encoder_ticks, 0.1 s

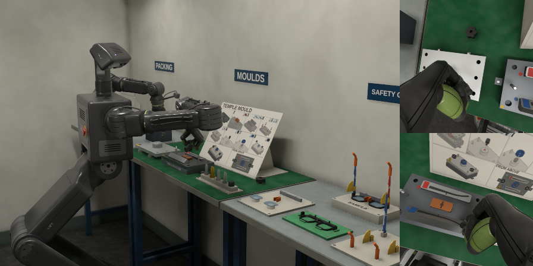R joints 97 34 -91 124 77 -75 100, 371 -16 97, -32 30 -90, 94 1 -34, 0, tips 21 44 80, 17 47 124, 6 44 75, -10 40 66, -22 39 60. L joints 129 69 -121 128 97 -85 108, 348 253 114, -27 -44 -86, -55 -66 51, 0, tips 21 -45 80, 17 -48 125, 6 -44 75, -10 -40 66, -22 -38 59. Torso joints 316. Base. Camera -385 -1927 600, 38 90 -20, 92 -39 -1
3146,2439,1015,3459,2930,1191,3187,0,21,44,80,17,47,124,6,44,75,-10,40,66,-22,39,60,3515,2828,669,3509,3150,1083,3282,0,21,-45,80,17,-48,125,6,-44,75,-10,-40,66,-22,-38,59,316,0,0,2048

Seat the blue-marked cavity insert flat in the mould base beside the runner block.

3149,2426,1020,3422,2993,1138,3274,0,21,44,80,17,48,125,6,44,74,-10,40,66,-22,38,60,3492,2780,673,3478,3209,1080,3354,0,21,-44,80,17,-48,125,6,-44,75,-10,-40,67,-22,-38,59,316,0,0,2048
